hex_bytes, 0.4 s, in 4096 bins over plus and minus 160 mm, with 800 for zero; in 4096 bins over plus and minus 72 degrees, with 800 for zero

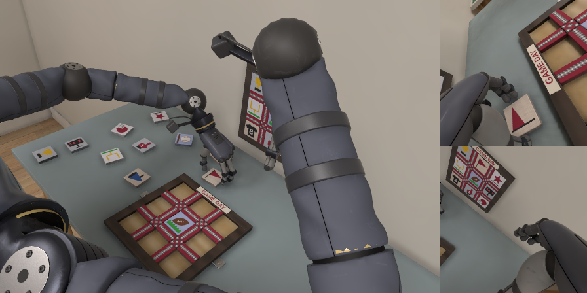R 137 344 444, 0 100 0, 64 0 77, 96, tips 15 -12 123, 21 106 124, 4 106 125, -13 107 122, -28 104 102. L 32 700 752, 0 100 0, -77 0 63, 62, tips 15 -8 124, 24 -85 125, 6 -85 125, -10 -40 66, -22 -39 60. Camera 721, 4 62 78, 100 -7 0

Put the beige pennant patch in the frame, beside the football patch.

8008008008008008000008008008008008008008008008008008008008008008007FA8008368008008009A48017C780080083C8007FF83C800800800800800800800
